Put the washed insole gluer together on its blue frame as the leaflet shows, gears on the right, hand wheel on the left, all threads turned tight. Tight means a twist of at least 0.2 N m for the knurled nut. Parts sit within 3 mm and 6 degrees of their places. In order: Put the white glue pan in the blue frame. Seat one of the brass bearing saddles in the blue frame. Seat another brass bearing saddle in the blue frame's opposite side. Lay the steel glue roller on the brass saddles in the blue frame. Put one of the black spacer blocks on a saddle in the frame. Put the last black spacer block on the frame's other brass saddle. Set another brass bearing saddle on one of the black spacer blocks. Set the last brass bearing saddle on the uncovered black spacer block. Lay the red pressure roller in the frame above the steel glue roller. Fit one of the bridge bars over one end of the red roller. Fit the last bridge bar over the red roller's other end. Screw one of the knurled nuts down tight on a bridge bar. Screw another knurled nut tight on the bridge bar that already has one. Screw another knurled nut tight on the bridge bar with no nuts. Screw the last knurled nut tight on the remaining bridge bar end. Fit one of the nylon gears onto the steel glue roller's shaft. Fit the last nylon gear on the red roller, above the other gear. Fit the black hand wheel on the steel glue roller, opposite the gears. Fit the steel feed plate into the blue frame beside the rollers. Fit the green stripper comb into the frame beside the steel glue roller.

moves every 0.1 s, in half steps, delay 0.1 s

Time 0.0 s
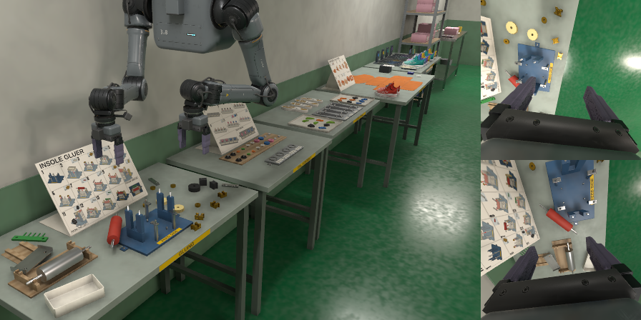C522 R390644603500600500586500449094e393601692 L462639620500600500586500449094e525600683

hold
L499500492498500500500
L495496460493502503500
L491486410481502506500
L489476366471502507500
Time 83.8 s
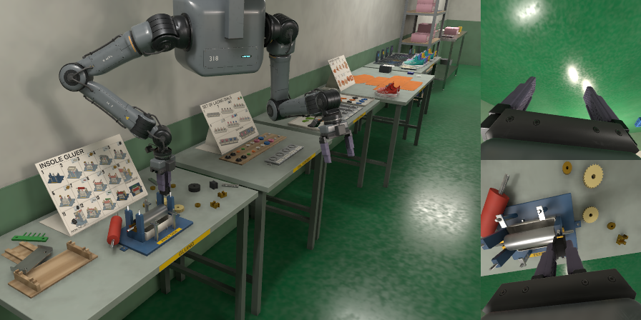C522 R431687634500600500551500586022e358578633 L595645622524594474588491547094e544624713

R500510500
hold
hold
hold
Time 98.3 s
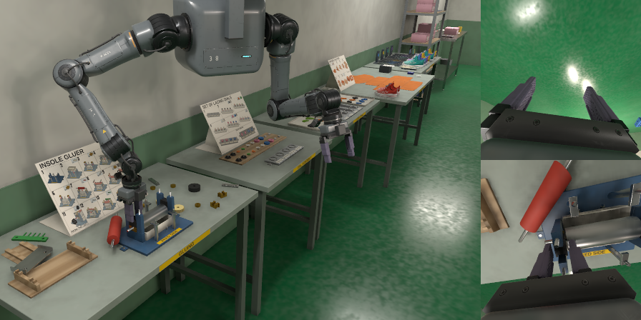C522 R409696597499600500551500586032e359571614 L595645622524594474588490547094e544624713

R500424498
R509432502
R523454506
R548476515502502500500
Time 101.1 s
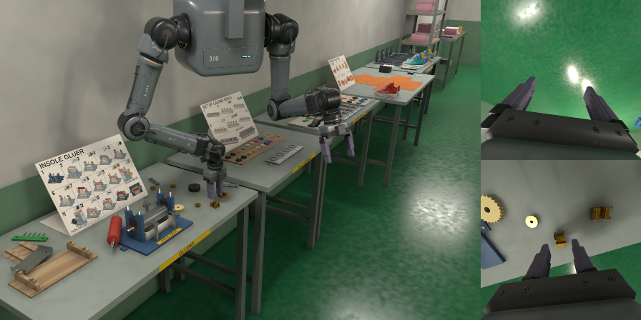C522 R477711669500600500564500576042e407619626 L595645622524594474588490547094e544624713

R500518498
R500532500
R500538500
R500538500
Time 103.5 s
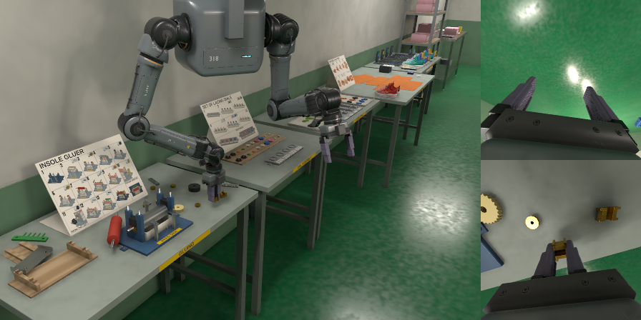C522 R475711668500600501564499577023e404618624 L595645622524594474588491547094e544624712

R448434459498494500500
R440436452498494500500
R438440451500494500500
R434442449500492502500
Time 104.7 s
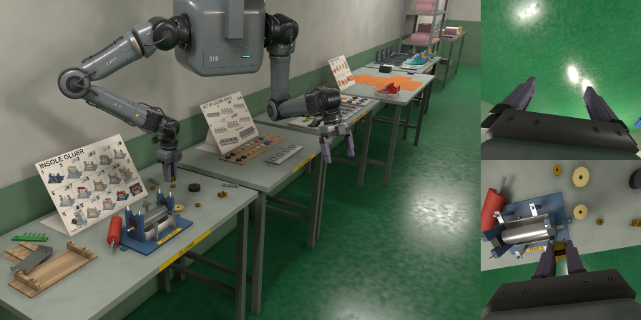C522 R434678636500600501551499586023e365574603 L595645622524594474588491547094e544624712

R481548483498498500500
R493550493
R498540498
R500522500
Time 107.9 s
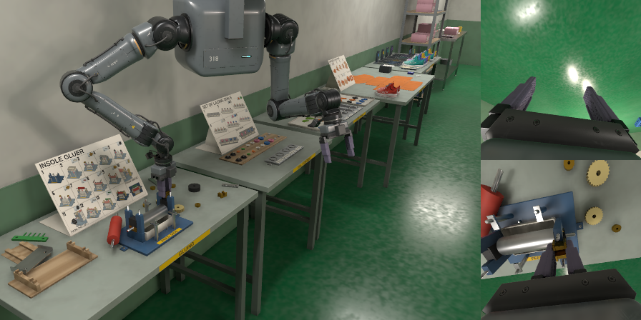C522 R431693634500600500551500586023e367580606 L595645622524594474588490547094e544624712

R500520502
R500518502
R500512502
R500506500
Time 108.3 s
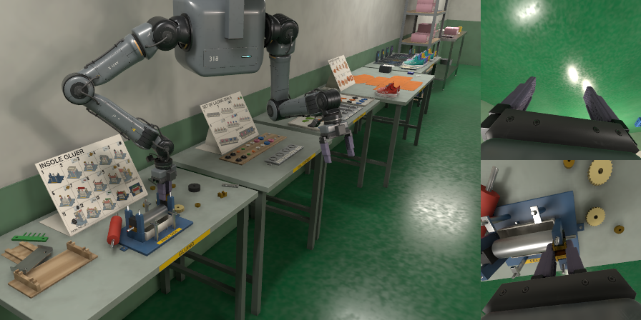C522 R431697634500600500551500586023e369582606 L595645622524594474588490547094e544624712

R500502500
R500500500502500500500
hold
hold
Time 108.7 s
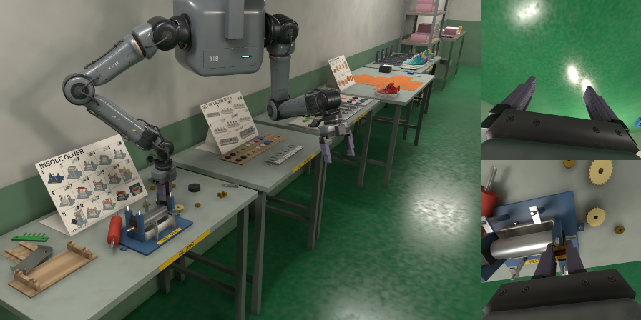C522 R431697634500600501551499586023e369582606 L595645622524594474588490547094e544624712

R500500500500500500510
R500500500500500500509
hold
hold
hold
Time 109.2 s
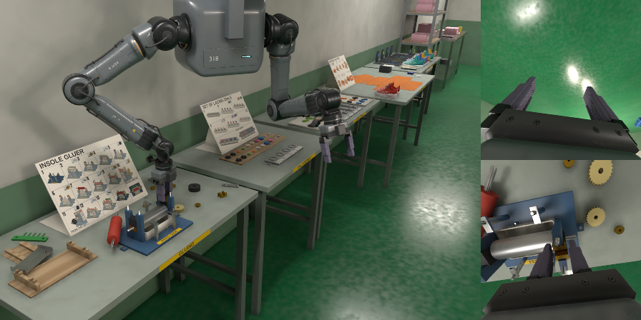C522 R431697634500600501551499586032e369582606 L595645622524594474588490547094e544624712

hold
R500496500
R500472500
R500448500500500500510
R500434502
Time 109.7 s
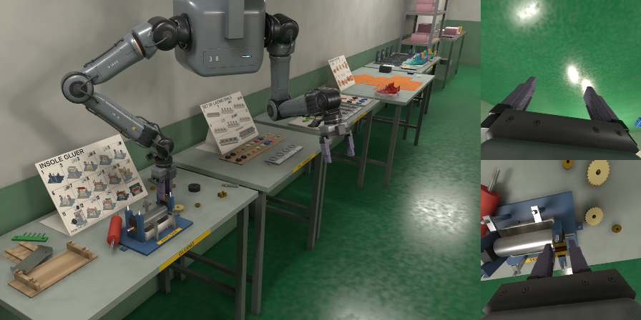C522 R431693634500600500551499586032e368580606 L595645622524594474588490547094e544624712

R505434507500496500500
R521458523500486500500
R536486540500474500500
R554510561500464500500
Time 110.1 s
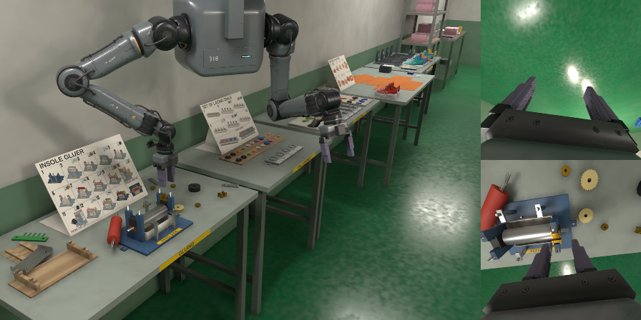C522 R434681637500600500544499590042e366575604 L595645621524594474588491547094e544624712

R565526573500456500500e554590516
R568536579500452500500
R569540575498452500500
R567542575500452500500
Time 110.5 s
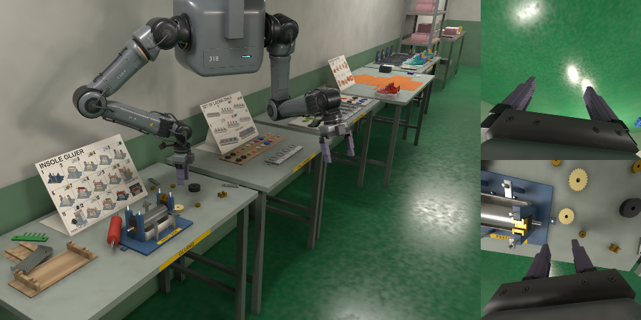C522 R450689656500600500507500600042e382598608 L595645622524594474588490547094e544624713

R567542575500452500500
R565542575500454500500
R565542575500454500500
R565542575500454500500
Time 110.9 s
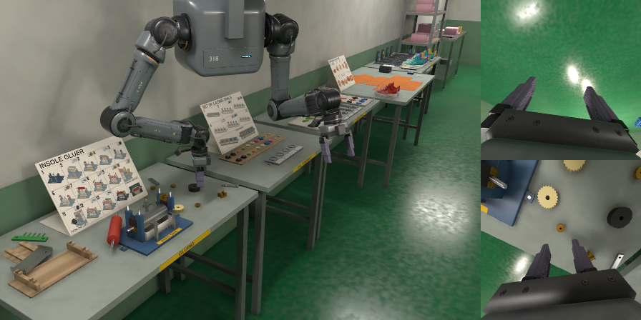C522 R465698672500600500471500596042e403614614 L595645622524594474588490547094e544624713

R565542577502454500500
R565544575502454500500
R562542572502456500500
R549530556500466500500
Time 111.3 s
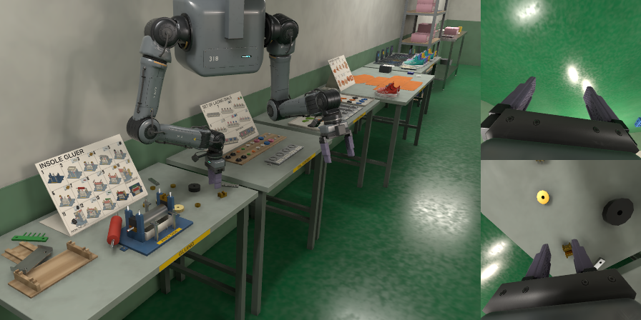C522 R479708689500600500439500579042e421622627 L595645622524594474588490547094e544624713

R531520537500478500500
R514512518502488500500
R505504507
R502500502500500500500
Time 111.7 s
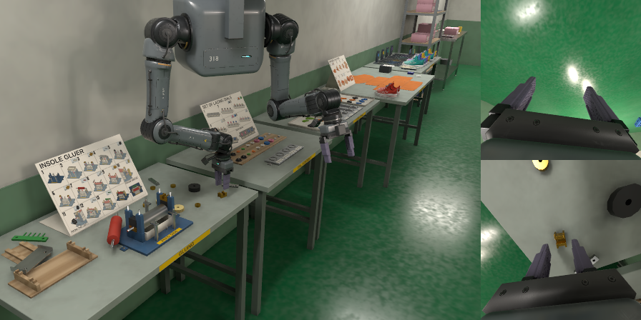C522 R484711694500600500431500572042e427624631 L595645622524594474588490547094e544624713

hold
hold
hold
R498516498
R497534496
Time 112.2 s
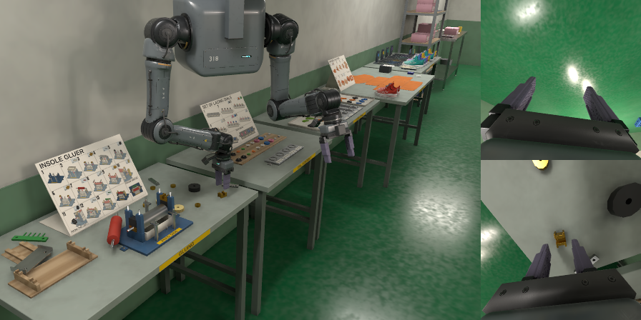C522 R484712694500600500431500572042e427624632 L595645622524594474588490547094e544624713

R498540498
R498538500
R500532500
R500524500
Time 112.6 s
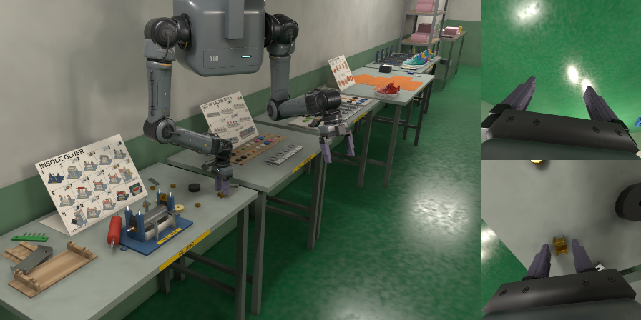C522 R483720694500600500431500572042e430624634 L595645622524594474588490547094e544624713

R500512500
hold
hold
R500500498500500500468
hold
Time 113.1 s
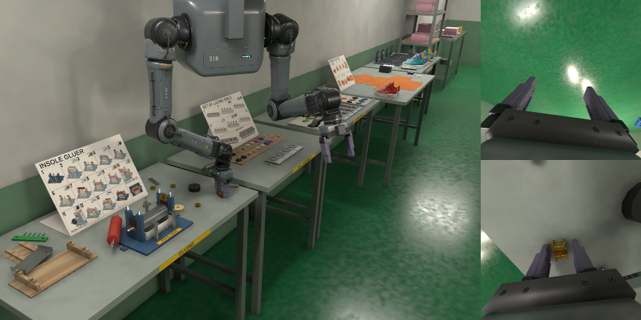C522 R483723694500600500431500572042e431624634 L595645622524594474588490547094e544624713

hold
hold
hold
hold
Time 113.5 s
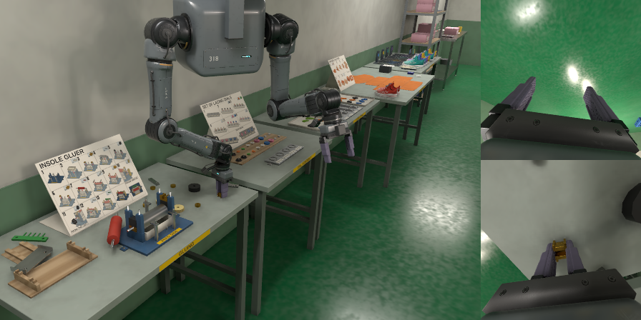C522 R483723694500600500431500572023e430624634 L595645622524594474588490547094e544624713

hold
hold
R500486502
R502468502
R502450500
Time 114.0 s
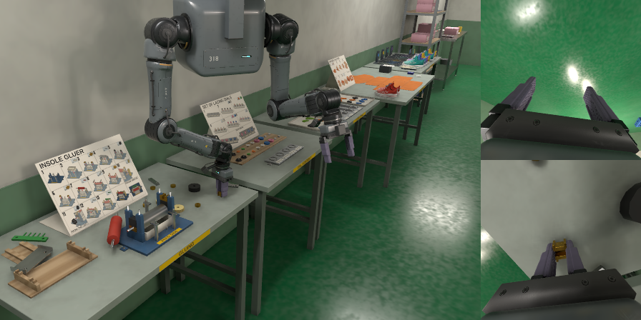C522 R484719694500600500431500572023e429624633 L595645622524594474588490547094e544624712

R500442498
R498450500
R498466502
R500484502
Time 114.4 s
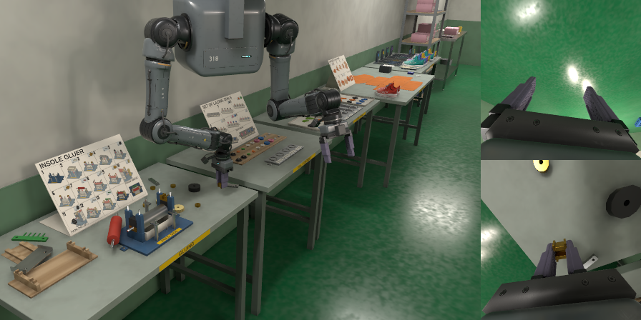C522 R483709694500600500431500572023e426624631 L595645622524594474588491547094e544624712

hold
hold
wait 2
B500500494
B500500484
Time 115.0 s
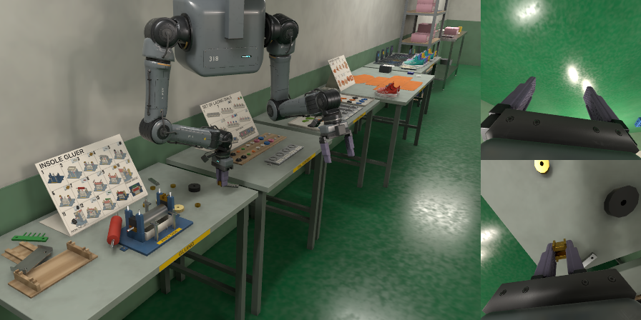C522 R483708694500600500431500572023e426624631 L595645622524594474588490547094e544624713

B500500473
B501500462
B501500452
B501500443
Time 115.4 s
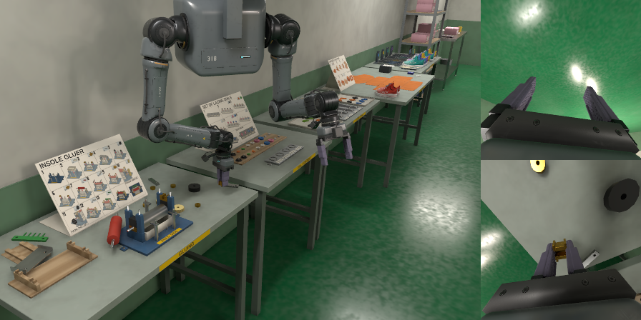C522 R485708694500600500438500578023e421624637 L589645611521594472592490538094e548624705

R500498500 B501501437
B501501432
B501500427
B501500424
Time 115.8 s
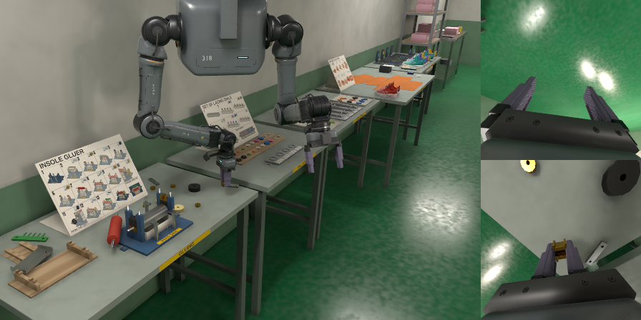C522 R488708693500600500455500589023e413624651 L573645591515594468598490519094e552624690

B501500423
B501500425
R500500500 B501500428
B501500432
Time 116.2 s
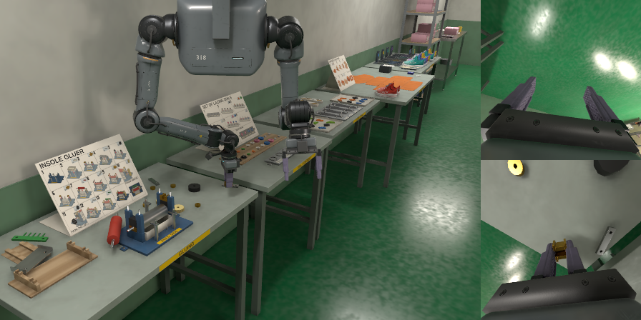C522 R491708691500600500474500597023e410624664 L553645573508594466600490498094e553624677

B501501438
B500501445
B500500454
B501500464
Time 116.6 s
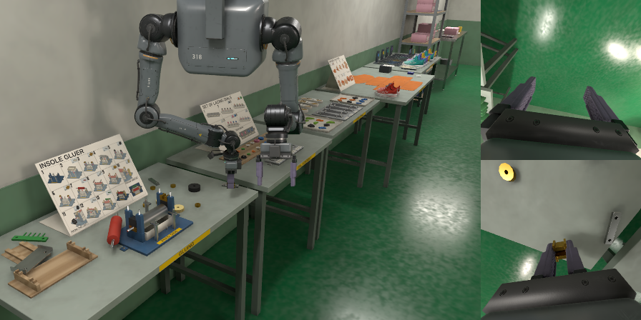C522 R494708688500600500496500600023e408624680 L529645561501594465597490477094e551624661

B501500475
B500500485
hold
hold
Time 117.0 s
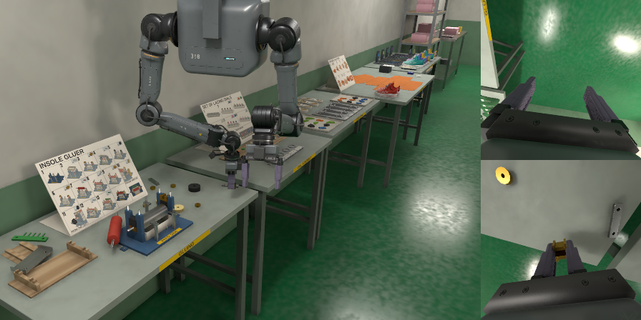C522 R494708688500600500502500600023e408624684 L521645558498594465595490470094e550624657

hold
hold
hold
R497480496
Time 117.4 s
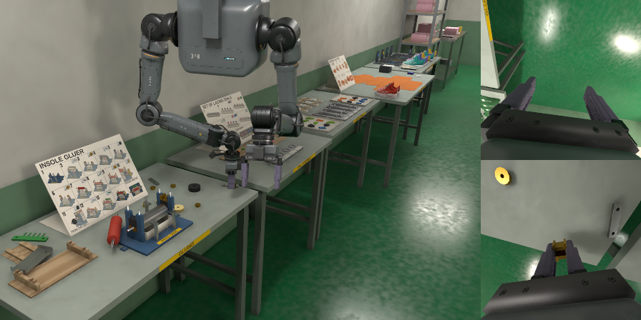C522 R494708688500600500502500600023e408624684 L521645558498594465595490470094e550624658

R490460490500502500500
R472454473500504500500
R457456453500508500500
R442460440500510500500
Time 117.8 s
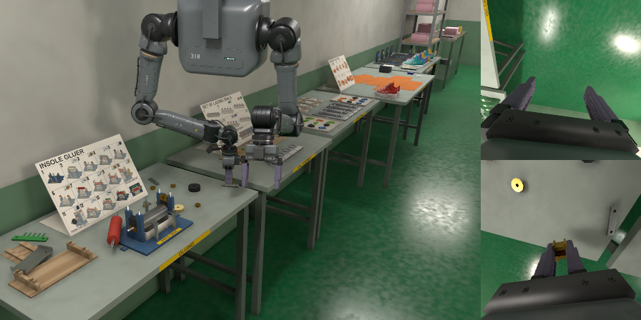C522 R489699682501600500506499600023e400622686 L521645558498594465595491470094e550624658

R434464431500512502500
R431468425500512502500
R433470425498512500500
R431472423498512500500
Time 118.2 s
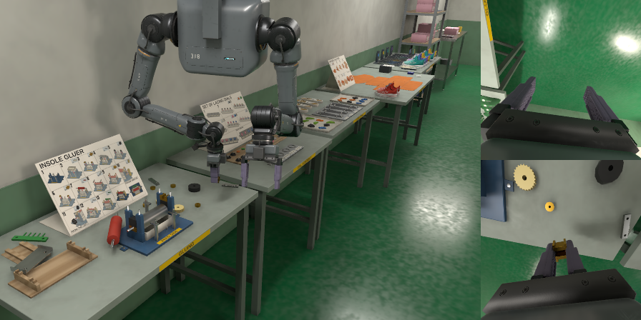C522 R473691666500600501515499599023e391618698 L521645558498594465595491470094e550624658

R430474421498512500500
R431476423500512500500
R431474423500512500500
R431476423498514502500
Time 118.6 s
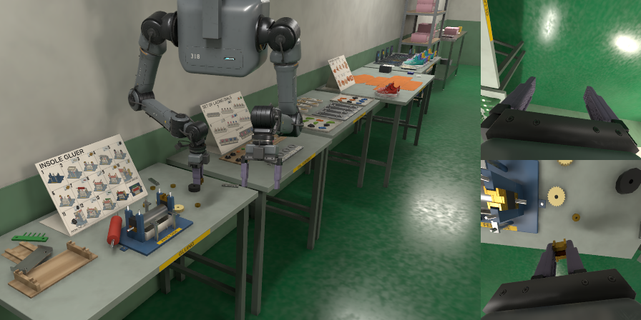C522 R458685649501600501524499597023e398616715 L521645558498594465595491470094e550624658

R428478422498514502500
R428478420498512500500
R431478423500512500500
R430478421500512502500
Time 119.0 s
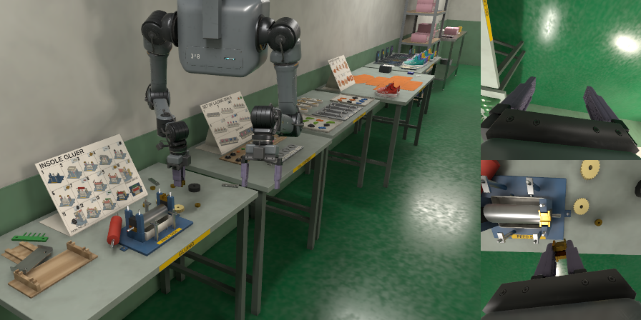C522 R441681632501600500533499594023e416618717 L521645558498594465595491470094e550624658

R430480420500514502500
R430482418498514500500
R432486419498512500500
R432490421500512500500
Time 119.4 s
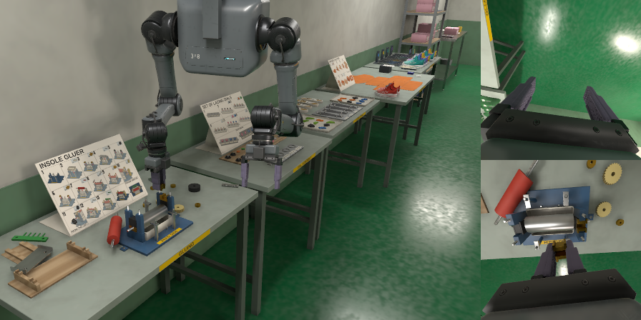C522 R425677615500600500542500591023e427622704 L521645558498594465595490470094e550624658

R435496423500512500500
R445506433498510500500
R456516447498508502500
R467532465500506502500
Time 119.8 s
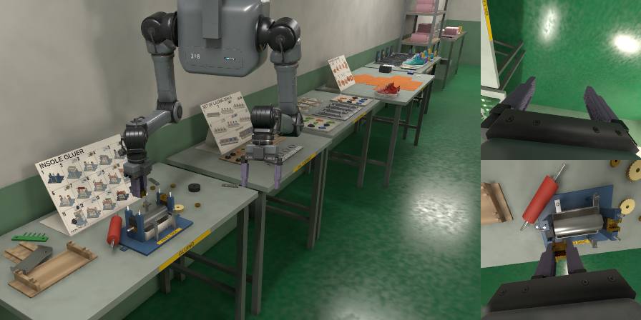C522 R412679601500600500549500587023e426624689 L521645558498594465595490470094e550624658

R479544477500504500500
R492546489
R497540496
R500524498
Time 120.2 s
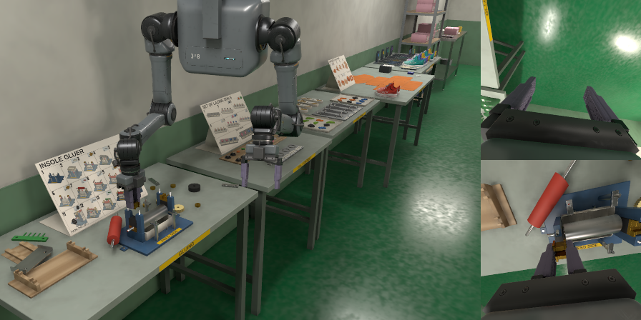C522 R409687598500600501551499586023e422625686 L521645558498594465595490470094e550624658

R500508498
R500502500
hold
hold
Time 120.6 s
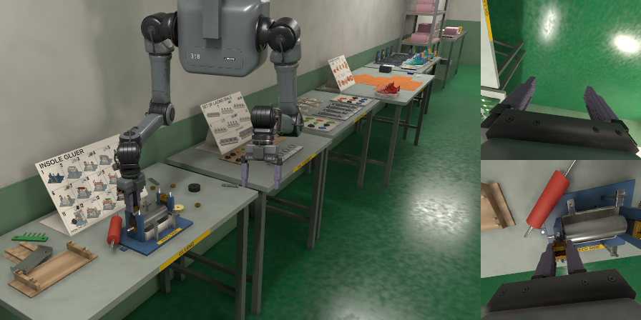C522 R409690598500600500551500586023e421625686 L521645558498594465595490470094e550624658

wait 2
R500502500
R500506498498502500500
R500510498
R500512500500500500500
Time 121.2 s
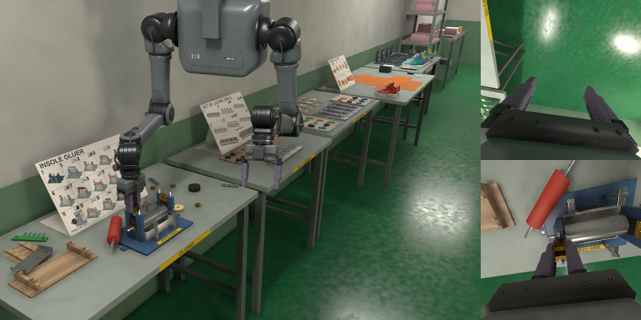C522 R409691597500600499552501586023e420625686 L521645558498594465595490470094e550624658

R500510500
R500510500
R500510500
R500510500
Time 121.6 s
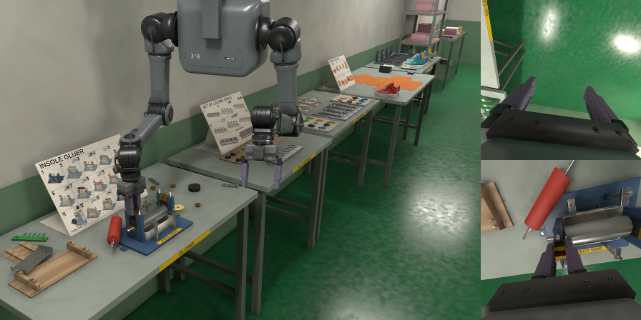C522 R409694598500600500551500586023e419625686 L521645558498594465595490470094e550624658

R500510500
R500510500
R500510500
R500510500
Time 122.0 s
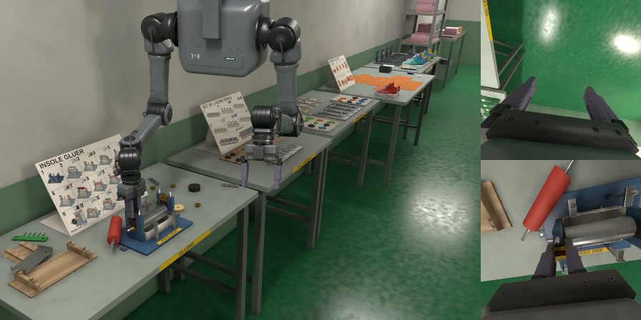C522 R409696598500600500551500586023e418625685 L521645558498594465595490470094e550624658

R500508500
hold
hold
R500502500500500500510
R500502500500500500509
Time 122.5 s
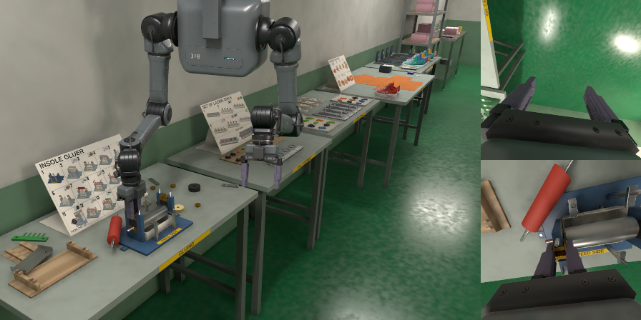C522 R409697598500600500551500586023e418625685 L521645558498594465595490470094e550624658

hold
hold
R500492500
R500470500
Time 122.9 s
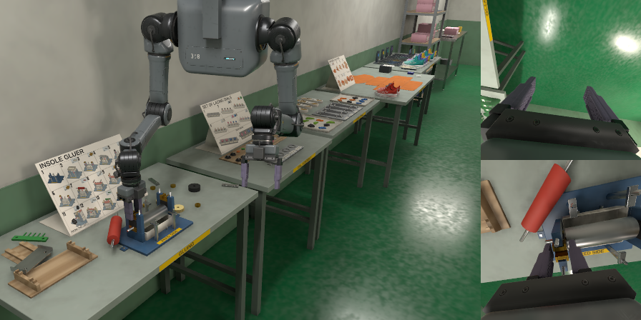C522 R409697598500600500551500586032e418625685 L521645558498594465595490470094e550624658

R500450500500500500523
R498444500500506500500
R496452501502518498500
R490472502503546495500
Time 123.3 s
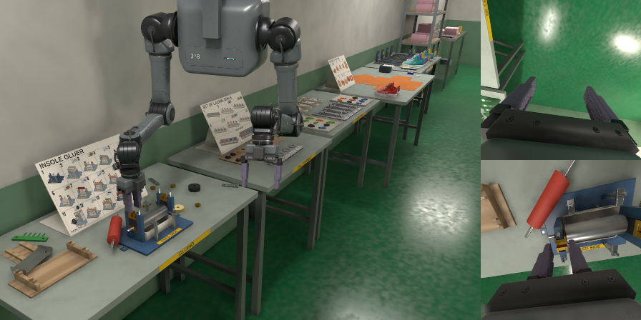C522 R409688597500600499553501585032e421625686 L521645558498594465595491470094e550624658

R486488503503572493500
R482496503504586491500
R482500503506590491500
R482502503509590492500
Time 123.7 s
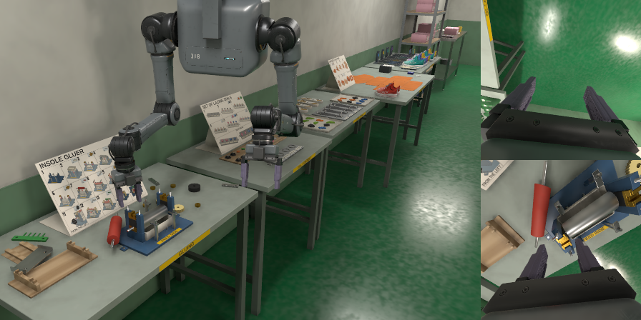C522 R406684598506600501587495550055e427624685 L521645558498594465595491470094e550624658

R480502504511592494500
R480504504513592493500
R480504504515590493500
R480504504515590493500
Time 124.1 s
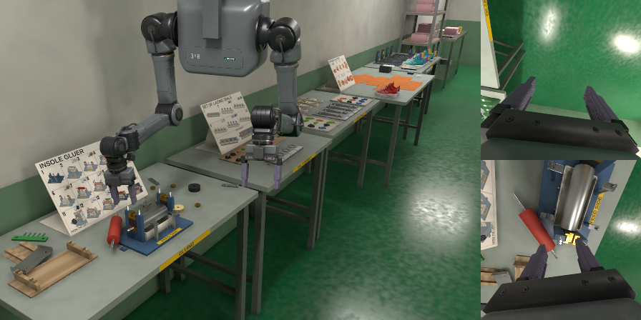C522 R401684599514599502595487472055e429624680 L521645558498594465595490470094e550624658

R480504504517590495500
R480506504519590494500
R480506502521590494500
R480506504522588496500
